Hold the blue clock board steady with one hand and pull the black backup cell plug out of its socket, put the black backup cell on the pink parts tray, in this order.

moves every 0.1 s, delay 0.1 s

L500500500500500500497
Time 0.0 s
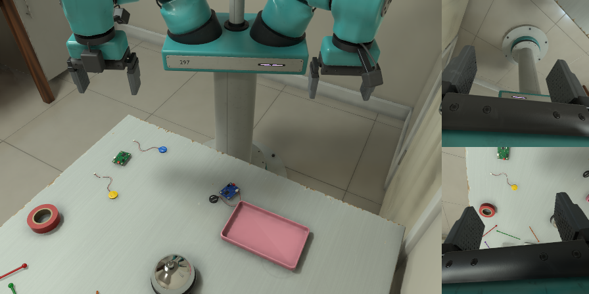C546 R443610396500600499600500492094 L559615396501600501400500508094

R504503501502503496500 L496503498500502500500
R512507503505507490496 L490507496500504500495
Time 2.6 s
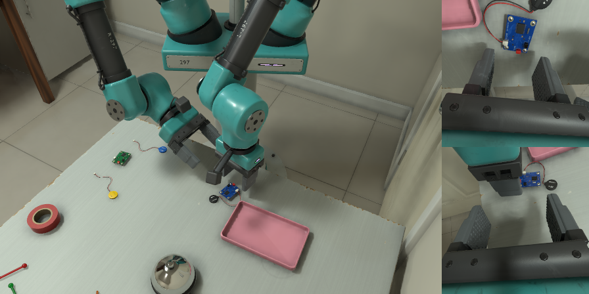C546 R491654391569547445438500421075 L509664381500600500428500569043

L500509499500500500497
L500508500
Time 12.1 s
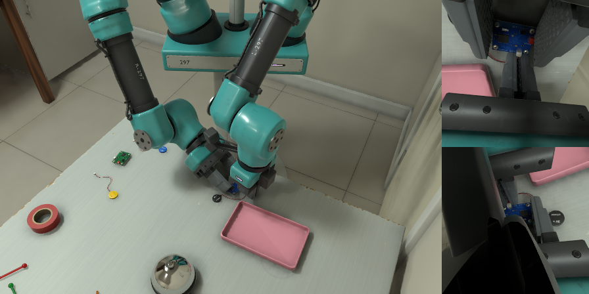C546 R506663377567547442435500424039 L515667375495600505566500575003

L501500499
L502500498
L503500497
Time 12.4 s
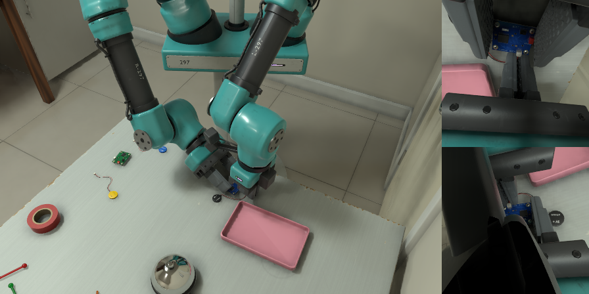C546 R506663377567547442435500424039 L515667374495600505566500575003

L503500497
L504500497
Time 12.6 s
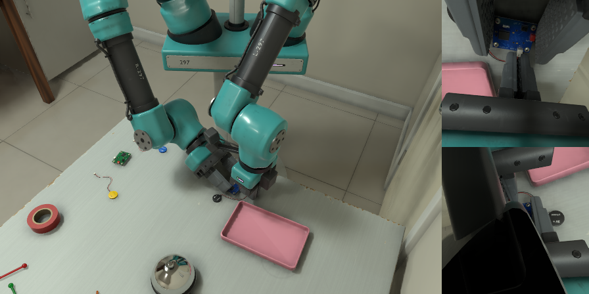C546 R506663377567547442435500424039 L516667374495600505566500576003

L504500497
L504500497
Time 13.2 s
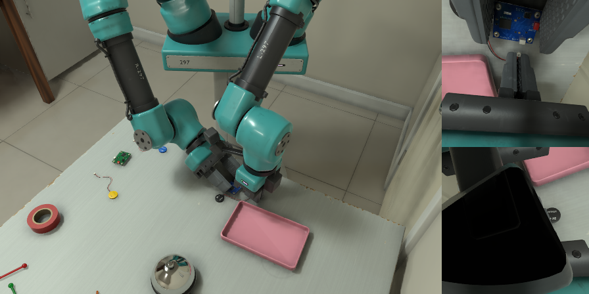C546 R506663377567547442435500424039 L518667372495600505566500576003

R500500500500500500510 L500500499500500500510
R500500500500500500508 L501500499500500500512
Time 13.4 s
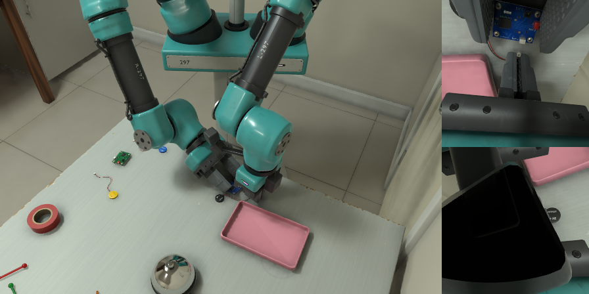C546 R506663377567547442435500424039 L518667372495600505566500575009

hold
R499499501 L500498500500500501505
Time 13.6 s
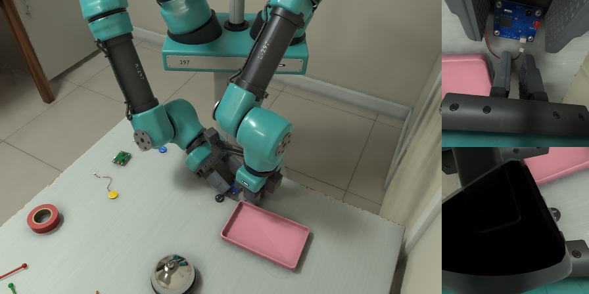C546 R506663377567547442435500424047 L518667372495600505566500576015

R495495505 L500493499
R488489509500500500508 L500488499500499500507
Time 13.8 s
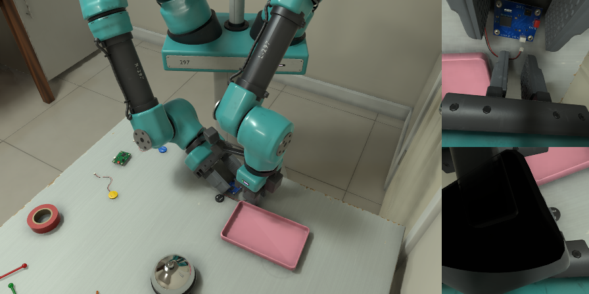C546 R505662378567547442435500424047 L518666372494600505566500576020

R477484513 L496486499500493499500
R467481515500500500508 L490487498500486499503
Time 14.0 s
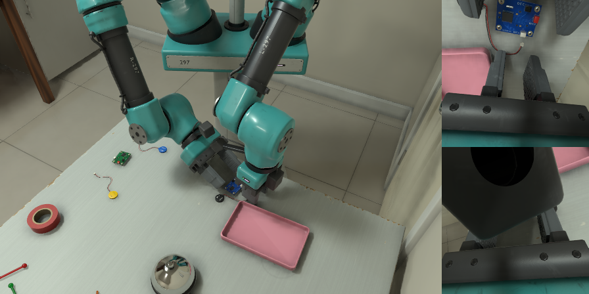C546 R500659381567547442435500424055 L517663372495600505562500578027

R461481515 L484493498499479499500
R463484513500500500503 L480499498499475498504
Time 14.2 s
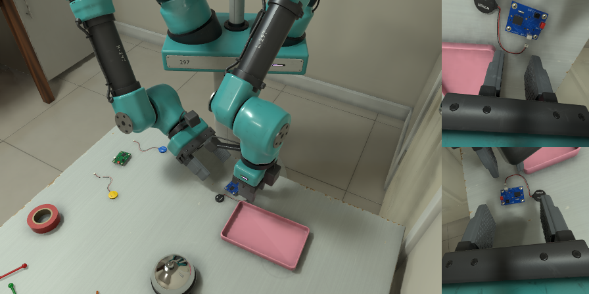C546 R491655385567547442435500424060 L514661371495600503549500587030

R470488510 L479501499500474498500
R479491507 L478501499500473498504
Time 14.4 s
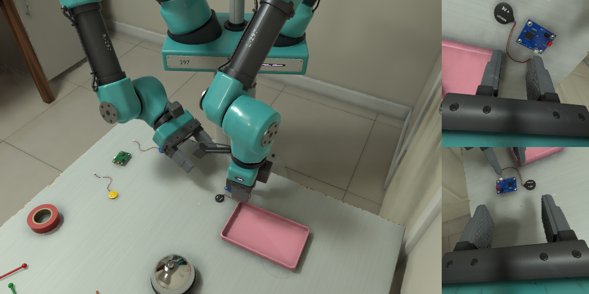C546 R484652387567547442435500424063 L509661371496600502530499595034

R490496504 L478501499500473499500
L479501498500474499503
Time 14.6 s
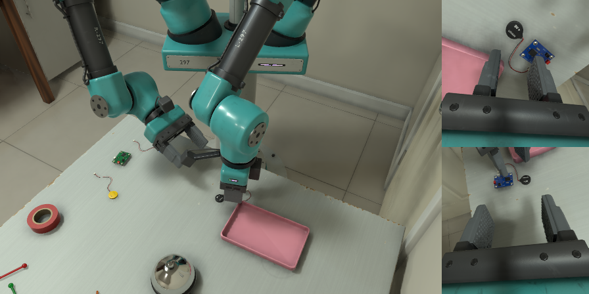C546 R482651388567547442435500424063 L504661371497600501510499599038

L481501499500476498500
L484501499500480499500
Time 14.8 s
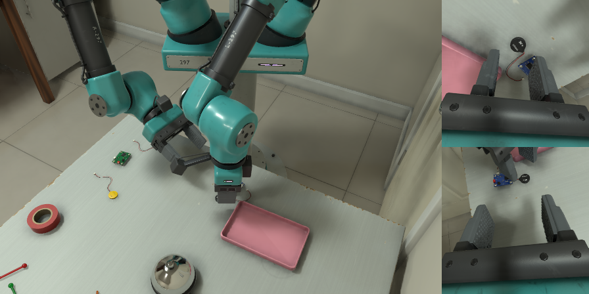C546 R482651388567547442435500424063 L500662370499600500491499600041

L488500499500485499500
L491500500500488499500
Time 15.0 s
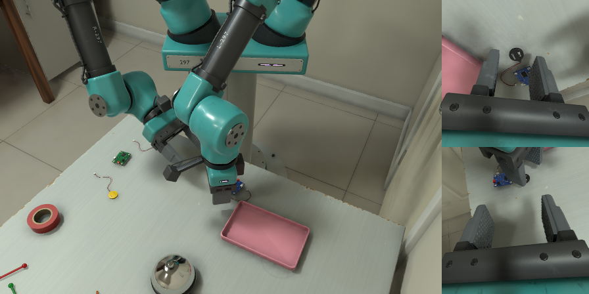C546 R482651388567547442435500424063 L497662370499600500479500598041

L495500500
hold
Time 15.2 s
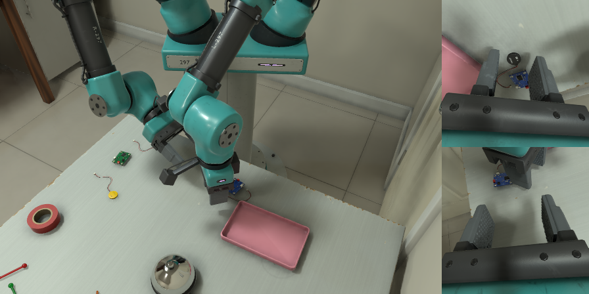C546 R482651388567547442435500424063 L496662370500600500474500596041

L500500500500500500500
hold
L500501500500499500497
L501503499500495500500
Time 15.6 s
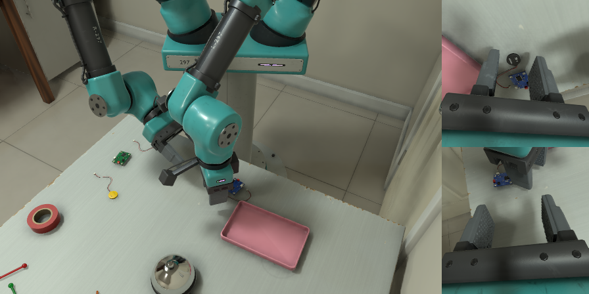C546 R482651388567547442435500424063 L496662370500600500473500596040

L501505499500491500497
L502506500500489500500
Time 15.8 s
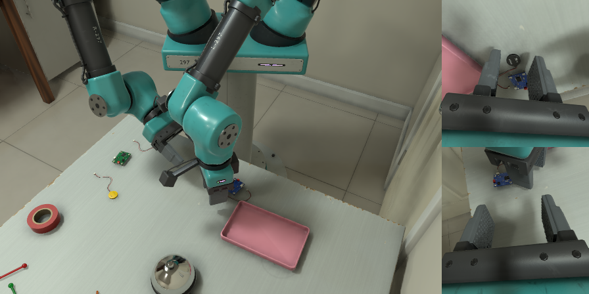C546 R482651388567547442435500424063 L496662370500600500468500595035

L502506500500490500497
L501507499500494500500
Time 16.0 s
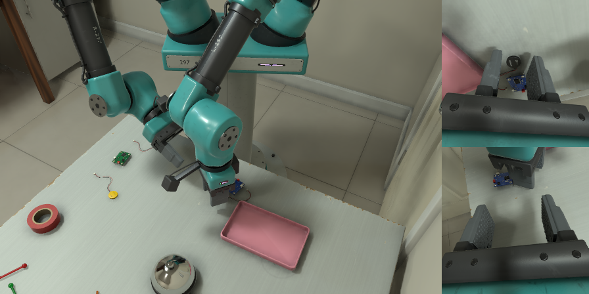C546 R482651388567547442435500424063 L496664370500600500460500592032

L500508500
L500507500
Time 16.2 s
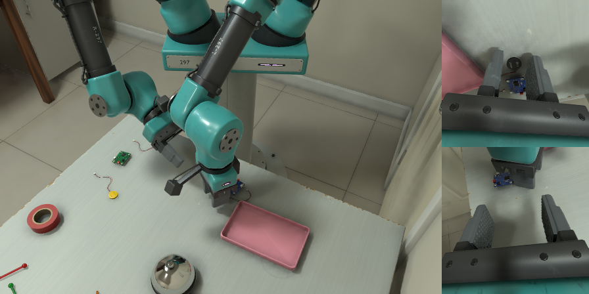C546 R482651388567547442435500424063 L497665370500600500457500590032

L500505500
L500503500
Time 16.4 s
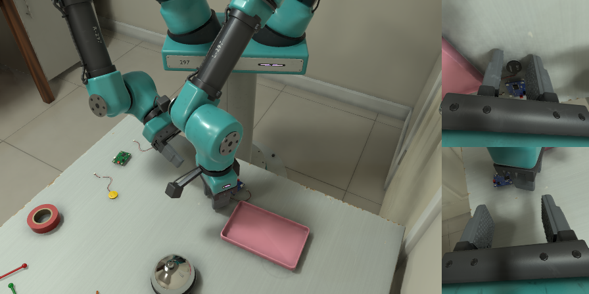C546 R482651388567547442435500424063 L497667370500600500457500590032

hold
hold
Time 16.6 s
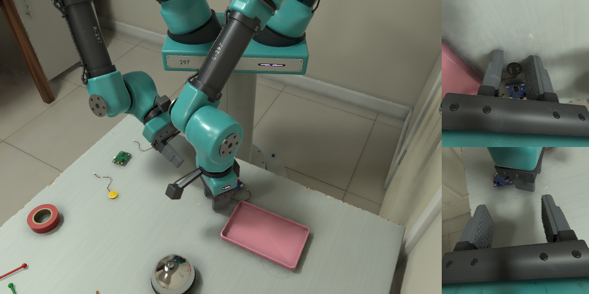C546 R482651388567547442435500424063 L497667370500600500457500590032

hold
L500501500500500500482
hold
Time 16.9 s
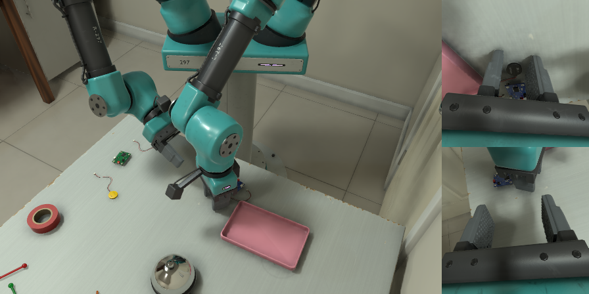C546 R482651388567547442435500424063 L497667370500600500457500590028

hold
hold
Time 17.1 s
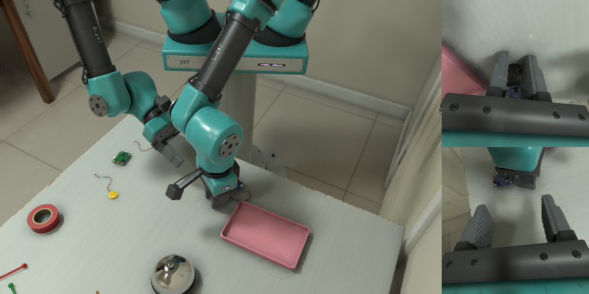C546 R482651388567547442435500424063 L497668370500600500457500590019

L500499500
L500496500
L500492500
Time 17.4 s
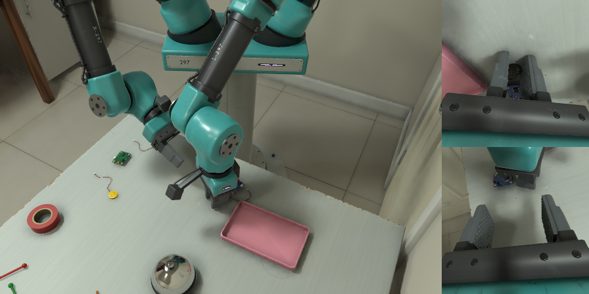C546 R482651388567547442435500424063 L497667370500600500457500590019

L503483499
L508473497
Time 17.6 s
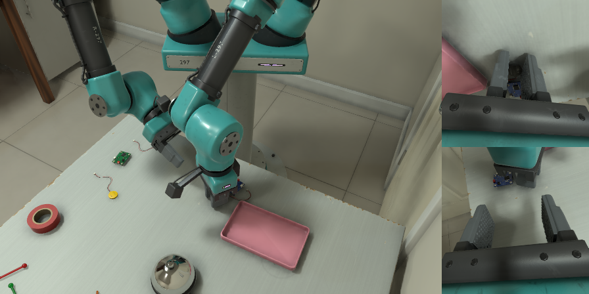C546 R482651388567547442435500424063 L497665370500600500457500590019

L514464493
L518460491
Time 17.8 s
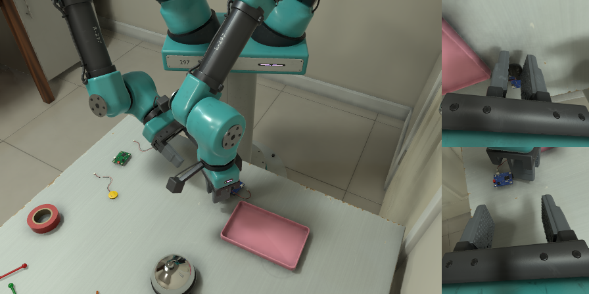C546 R482651388567547442435500424063 L499658369500600500457500590019

L518464492
L514473494
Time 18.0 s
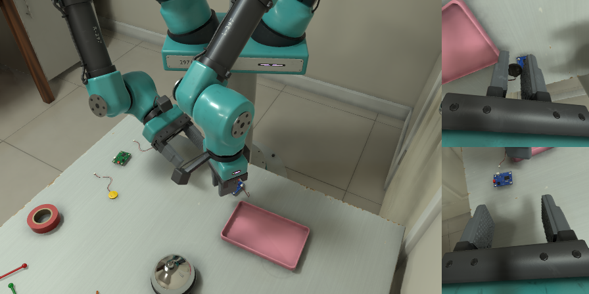C546 R482651388567547442435500424063 L503649367500600500457500590019

L508485497
L502495499
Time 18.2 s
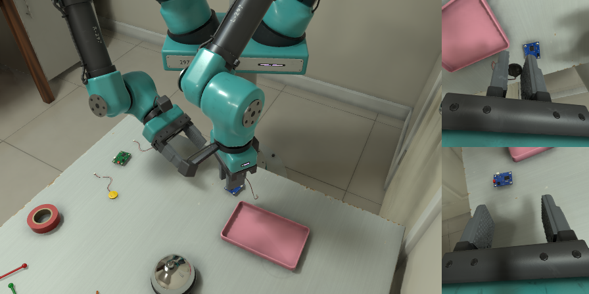C546 R482651388567547442435500424063 L506644366500600500457500590019

hold
hold
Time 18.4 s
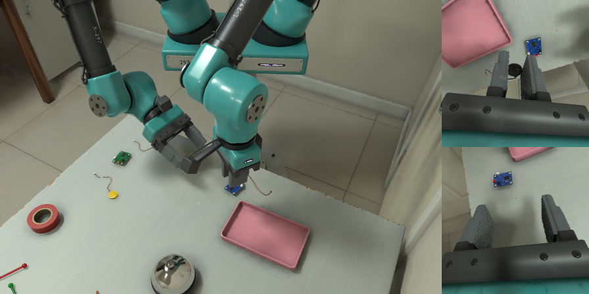C546 R482651388567547442435500424063 L506644366500600500457500590019

hold
hold
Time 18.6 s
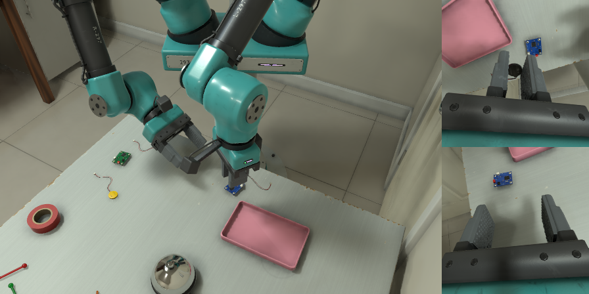C546 R482651388567547442435500424063 L506644366500600500457500590019

hold
hold
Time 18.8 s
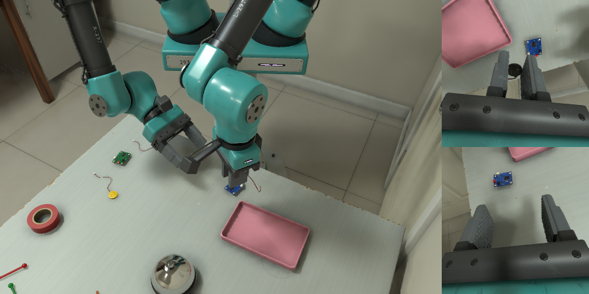C546 R482651388567547442435500424063 L506644366500600500457500590019

hold
hold
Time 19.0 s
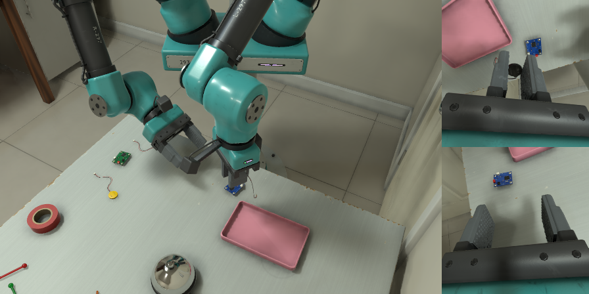C546 R482651388567547442435500424063 L506644366500600500457500590019

hold
hold
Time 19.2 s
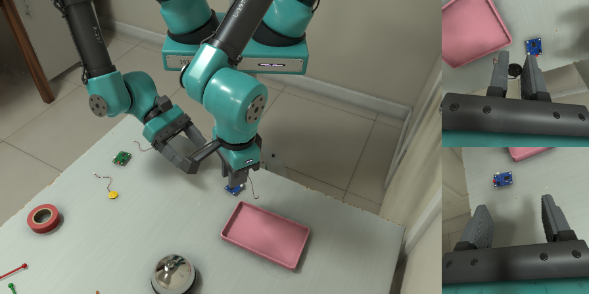C546 R482651388567547442435500424063 L506644366500600500457500590019

hold
hold
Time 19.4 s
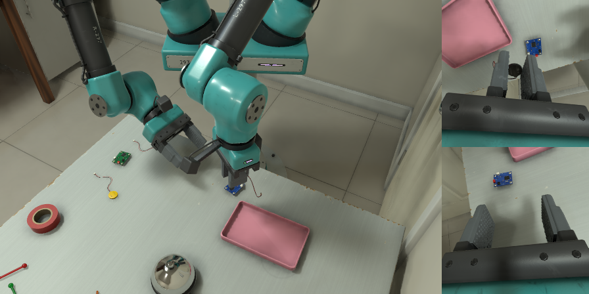C546 R482651388567547442435500424063 L506644366500600500457500590019

hold
hold
